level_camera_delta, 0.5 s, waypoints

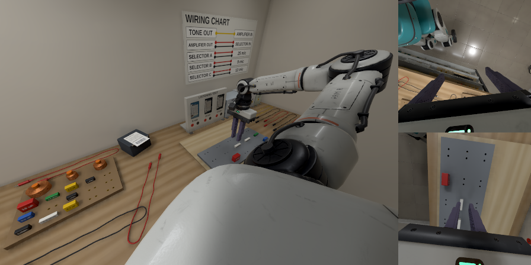R 193 414 555, 0 100 0, -58 0 82, 26. L -324 216 -298, 0 100 0, -43 0 -90, 128. Base. Head -64 35. Camera 1358, 0 57 82, 100 0 0

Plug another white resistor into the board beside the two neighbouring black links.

R520515499500500499500 L500500500 B500500500 E500500
